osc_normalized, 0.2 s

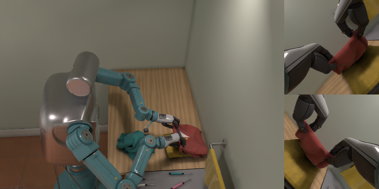R 597 -155 893, 54 1 -84, 82 22 53, 4, tips 16 40 123, 20 59 125, 4 60 125. L 594 -24 892, 54 1 -84, -83 20 -53, 4, tips 17 -40 122, 21 -59 125, 4 -59 124. Base. Camera 241 -1049 2220, 11 70 -71, 99 -14 2

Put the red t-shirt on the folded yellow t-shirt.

[-0.046, 0.001, -0.069, 0.003, -0.006, 0.000, 1.00, 0.000, 0.000, 0.000, 0.000, 0.000, 0.000, 0.000, 0.000, 0.000, -0.048, -0.004, -0.068, 0.002, -0.005, -0.001, 1.00, 0.000, 0.000, 0.000, 0.000, 0.000, 0.000, 0.000, 0.000, 0.000, 0.000, 0.000, 0.000]
